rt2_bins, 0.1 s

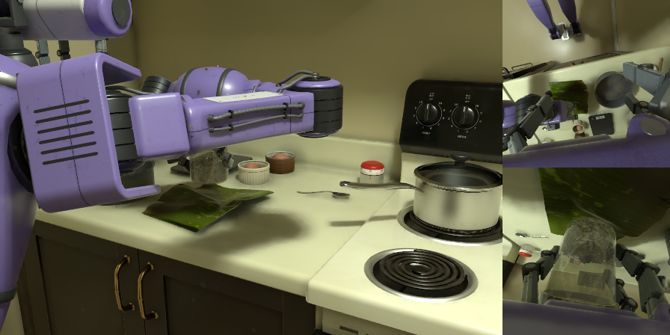R 578 -16 117, 71 0 -71, 0 100 0, 94. L 352 145 342, 0 0 -100, 0 100 0, 128. Camera -377 -715 452, 82 50 -29, 52 -86 -2

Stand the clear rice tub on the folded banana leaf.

0 128 128 117 128 128 128 119 128 128 128 128 128 128 0
